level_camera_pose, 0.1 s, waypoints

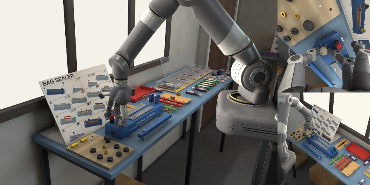R -70 528 1077, -1 100 2, -36 -2 93, 20, tips 0 -23 174, 30 95 176, 0 21 177, -30 104 173. Base. Camera 595, 1 34 94, 100 -3 0
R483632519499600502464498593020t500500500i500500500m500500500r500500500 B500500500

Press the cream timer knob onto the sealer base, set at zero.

R483631519499600502466498594006t500528488i500501500m500457477r500504497 B501500500
